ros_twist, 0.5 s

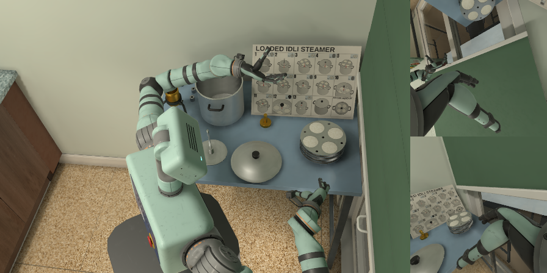R 439 -69 216, 4 82 -57, 100 -5 0, 81, tips 13 -10 103, 18 89 104, 3 90 105. L 520 283 427, 73 -30 62, -14 81 57, 81, tips 13 10 103, 18 -89 104, 3 -90 105. Base. Camera -11 -649 1412, 16 60 -78, 91 -39 -12

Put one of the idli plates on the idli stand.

right_twist: {linear: {x: -0.001, y: 0.000, z: 0.000}, angular: {x: 0.00, y: 0.00, z: 0.00}}
right_gripper: {position: 0.081}
right_thumb: {thumb_x: 0.000, thumb_y: 0.000, thumb_z: 0.000}
right_index: {index_x: 0.000, index_y: 0.000, index_z: 0.000}
right_middle: {middle_x: 0.000, middle_y: 0.000, middle_z: 0.000}
left_twist: {linear: {x: 0.185, y: 0.088, z: -0.105}, angular: {x: -1.73, y: 1.13, z: 0.15}}
left_gripper: {position: 0.081}
left_thumb: {thumb_x: 0.000, thumb_y: 0.000, thumb_z: 0.000}
left_index: {index_x: 0.000, index_y: 0.000, index_z: 0.000}
left_middle: {middle_x: 0.000, middle_y: 0.000, middle_z: 0.000}
cmd_vel: {linear: {x: 0.000, y: 0.000}, angular: {z: 0.000}}
